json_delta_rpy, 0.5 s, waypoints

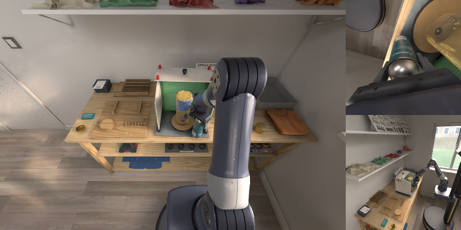R 527 -13 132, 11 -13 -99, 75 66 0, 72. Base. Head 0 49. Camera 19 154 786, 66 0 -75, 0 -100 0

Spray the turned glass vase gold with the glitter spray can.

{"arm": {"position": {"x": -1.5, "y": -0.5, "z": -8.6}, "grip": 0.31}, "base": {"forward": -0.1, "left": -0.1, "turn_left": 0.0}}
